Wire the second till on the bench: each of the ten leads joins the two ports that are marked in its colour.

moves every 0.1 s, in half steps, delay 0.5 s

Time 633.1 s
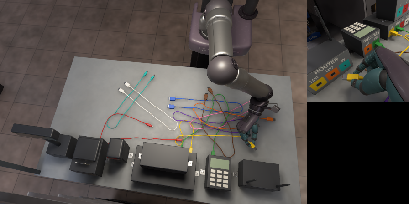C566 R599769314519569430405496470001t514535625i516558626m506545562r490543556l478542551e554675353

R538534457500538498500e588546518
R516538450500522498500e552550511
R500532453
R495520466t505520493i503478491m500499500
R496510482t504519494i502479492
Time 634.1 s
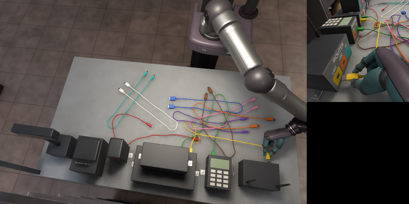C566 R615777302479568430404497526001t514536625i522559627m506545562r490543556l478542551e586694355

R497498503
R495498503
hold
hold
hold
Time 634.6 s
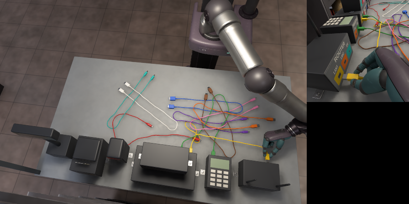C566 R616777302479568430403497526002t515535625i515559627m506545562r490543556l478542551e586694355

R500496498
R499496496500502498500
R501496494499504496500
R499498494
R498498492
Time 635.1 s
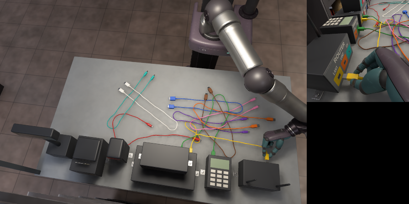C566 R615777302479568430403497526002t515535625i515559627m506545562r490543556l478542551e586694355

R499498494
R499498494
R499498494
R497498495500500498500
R497498495499500496500
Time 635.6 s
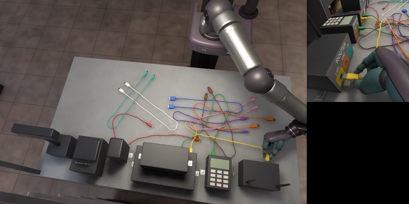C566 R615777301479568430404499528002t515535625i515559627m506545562r490543556l478542551e586694355

R496498493499500494500t503519493i504480492
R496498491499500494500t503523491i504476490
R498498490499500494500t504526489i505473488
R498498490499500494500t504528488i503469485
R497498488497500495500t505530486i503465482
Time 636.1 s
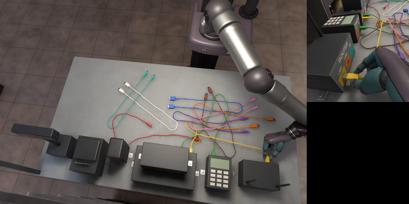C566 R615777299480569430404499528001t515535625i515559627m506545562r490543556l478542551e586694355

R497498488497500495500t506533484i506463480
R497498486t507535483i507461479
R496498482i508462480
R498498480t508534483
R497500478
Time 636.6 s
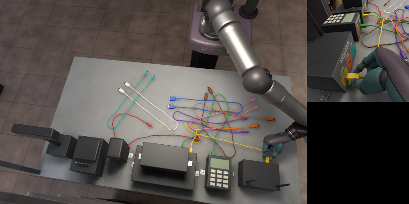C566 R615777298482569430404503528000t514537624i516560627m506545562r490543556l478542551e584694355

hold
R497500486
hold
hold
R498500492
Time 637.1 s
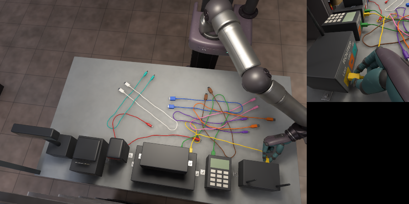C566 R615777296483569430404505528000t512538624i515561627m506545562r490543556l478542551e584694355

R498498498
R498498502
R499498506
hold
hold
hold
